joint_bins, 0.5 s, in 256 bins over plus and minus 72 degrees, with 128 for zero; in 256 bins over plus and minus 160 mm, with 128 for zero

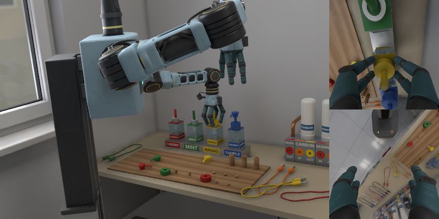R joints 109 21 -88 98 109 -97 -12, 411 -17 1257, 0 0 -100, 0 100 0, 112, tips 19 -66 131, 19 66 131, -19 66 131, -19 -66 131. L joints 24 52 -9 61 51 -89 -156, 450 560 950, -1 0 -100, 75 66 -1, 37, tips 19 27 131, 19 -26 131, -19 -28 131, -19 28 131. Torso joints 857. Base. Camera 112 -1283 1482, 6 97 -24, 99 -8 -8

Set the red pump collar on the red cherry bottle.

128 128 128 128 128 128 128 255 128 128 128 128 128 128 128 128 128 128 128 128 123 136 138 152 134 109 148 95 128 130 128 128 126 128 128 127 128 128 129 128 127 128 128 128
